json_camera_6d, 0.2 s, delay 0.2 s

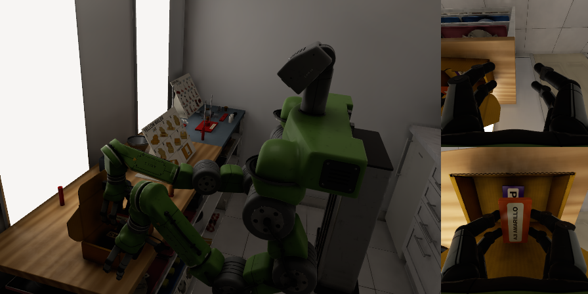R -365 249 1170, -10 91 40, -30 36 -88, 44, tips 18 -28 146, 18 32 146, -18 31 147, -18 -29 146. L -278 326 937, -40 79 46, -29 36 -89, 66, tips 19 41 147, 18 -41 146, -18 -41 146, -18 41 147. Base. Camera 848, 8 -91 -40
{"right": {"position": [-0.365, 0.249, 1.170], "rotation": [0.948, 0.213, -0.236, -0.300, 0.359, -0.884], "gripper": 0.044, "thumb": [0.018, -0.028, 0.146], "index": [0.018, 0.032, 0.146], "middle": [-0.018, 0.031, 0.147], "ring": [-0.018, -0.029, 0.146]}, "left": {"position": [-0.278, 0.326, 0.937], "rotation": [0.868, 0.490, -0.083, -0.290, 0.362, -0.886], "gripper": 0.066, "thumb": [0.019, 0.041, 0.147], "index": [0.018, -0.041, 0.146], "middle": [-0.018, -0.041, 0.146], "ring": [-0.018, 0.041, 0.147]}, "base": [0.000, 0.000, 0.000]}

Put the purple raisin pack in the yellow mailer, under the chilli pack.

{"right": {"position": [-0.365, 0.302, 1.196], "rotation": [0.942, 0.212, -0.259, -0.321, 0.357, -0.877], "gripper": 0.029, "thumb": [0.018, -0.014, 0.142], "index": [0.018, 0.010, 0.140], "middle": [-0.018, 0.008, 0.141], "ring": [-0.018, -0.010, 0.141]}, "left": {"position": [-0.278, 0.326, 0.937], "rotation": [0.868, 0.489, -0.084, -0.290, 0.362, -0.886], "gripper": 0.066, "thumb": [0.019, 0.040, 0.147], "index": [0.018, -0.041, 0.146], "middle": [-0.018, -0.041, 0.146], "ring": [-0.018, 0.041, 0.147]}, "base": [0.000, 0.000, 0.000]}
